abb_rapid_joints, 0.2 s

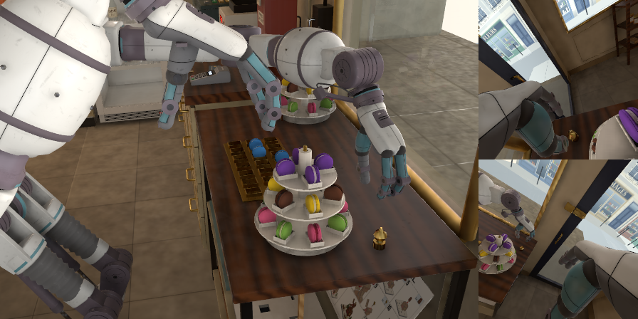R joints 56 79 23 114 86 -107 20, 504 -547 1302, -1 0 -100, 100 1 -1, 119, tips 21 -14 152, 30 130 154, 6 130 155. L joints 115 1 -82 62 86 -59 -4, 826 -298 1024, -1 1 -100, -43 90 1, 43, tips 21 -26 153, 34 -90 155, 9 -90 154. Torso joints 429. Base. Camera 532 -1166 1563, 0 88 -47, 100 -2 -4
T_ROB_R: MoveAbsJ [55.9,79.2,23.2,114.1,86.1,-107.3,20.2], vmax, fine, tool0;
T_ROB_R: g_MoveTo 119.0;
T_ROB_R: Set_thumb [21.3,-13.6,151.9];
T_ROB_R: Set_index [29.9,129.6,153.6];
T_ROB_R: Set_middle [5.8,130.3,154.5];
T_ROB_L: MoveAbsJ [114.7,0.7,-81.9,62.4,85.6,-59.2,-3.6], vmax, fine, tool0;
T_ROB_L: g_MoveTo 43.1;
T_ROB_L: Set_thumb [21.3,-26.3,153.3];
T_ROB_L: Set_index [33.8,-89.8,154.6];
T_ROB_L: Set_middle [8.7,-89.8,154.3];
Set_torso [429.1];
Set_base [0.0,0.0,0.0];

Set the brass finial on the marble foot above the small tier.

T_ROB_R: MoveAbsJ [56.2,79.5,23.1,113.9,86.5,-107.1,20.2], vmax, fine, tool0;
T_ROB_R: Set_thumb [21.2,-13.5,151.9];
T_ROB_R: Set_index [30.0,129.5,153.6];
T_ROB_R: Set_middle [5.7,130.2,154.5];
T_ROB_L: MoveAbsJ [112.4,-4.0,-81.4,49.9,97.3,-60.1,-29.7], vmax, fine, tool0;
T_ROB_L: g_MoveTo 38.2;
T_ROB_L: Set_thumb [21.3,-30.3,153.3];
T_ROB_L: Set_index [33.8,-88.2,154.6];
T_ROB_L: Set_middle [8.8,-88.7,154.3];
Set_torso [426.5];
